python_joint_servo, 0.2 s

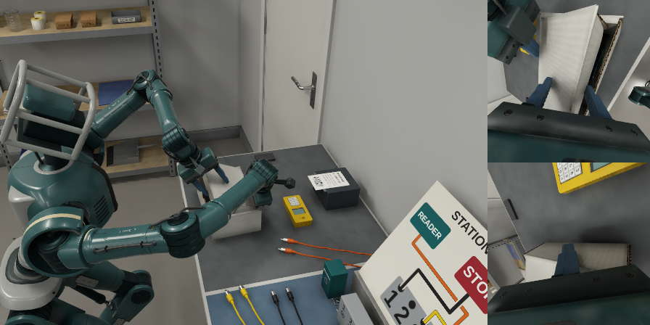R joints 106 23 -104 66 -49 66 35, 584 -33 924, 6 55 -83, 2 -83 -55, 0. L joints 123 14 -100 103 -90 81 -1, 460 -9 971, 50 1 -86, -86 1 -50, 63. Torso joints 246. Base. Camera 298 -1069 1796, 19 80 -57, 97 -23 0
right.servo_j([1.846, 0.394, -1.813, 1.144, -0.856, 1.143, 0.613])
right.gripper.move(0.000)
left.servo_j([2.144, 0.238, -1.748, 1.799, -1.564, 1.412, -0.022])
left.gripper.move(0.063)
torso.move(0.246)
base.move(0.000, 0.000, 0.000)

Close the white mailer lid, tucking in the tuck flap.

right.servo_j([1.844, 0.397, -1.811, 1.148, -0.854, 1.141, 0.611])
left.servo_j([2.122, 0.232, -1.727, 1.739, -1.473, 1.449, -0.064])
left.gripper.move(0.071)
